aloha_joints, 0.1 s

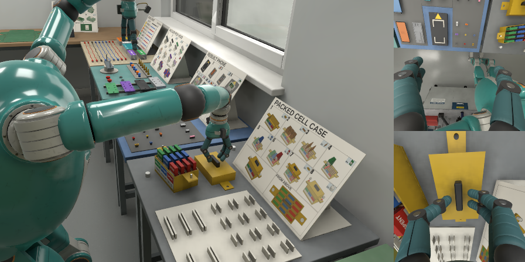R joints 115 24 -103 56 112 -71 48, 589 -2 58, 0 -1 -100, 100 6 0, 29, tips 0 -23 146, 12 23 147, -12 23 147. L joints 141 98 -83 104 -58 116 -48, 371 356 404, 0 -1 -100, 0 -100 1, 126, tips 0 75 145, 12 -74 147, -12 -74 147. Torso joints 432. Base. Camera 114 -907 696, 35 81 -46, 92 -38 5
[2.456, 1.718, -1.441, 1.819, -1.017, 2.018, -0.830, 1.00, 0.000, 0.075, 0.145, 0.012, -0.074, 0.147, -0.012, -0.074, 0.147, 2.010, 0.420, -1.793, 0.977, 1.952, -1.241, 0.839, 0.23, 0.000, -0.023, 0.146, 0.012, 0.023, 0.147, -0.012, 0.023, 0.147, 0.432, 0.000, 0.000, 0.000]

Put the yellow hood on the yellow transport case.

[2.457, 1.718, -1.440, 1.819, -1.017, 2.019, -0.829, 1.00, 0.000, 0.075, 0.145, 0.012, -0.074, 0.147, -0.012, -0.074, 0.147, 1.993, 0.413, -1.795, 0.970, 1.942, -1.227, 0.840, 0.15, 0.000, -0.017, 0.146, 0.012, 0.017, 0.147, -0.012, 0.018, 0.147, 0.432, 0.000, 0.000, 0.000]
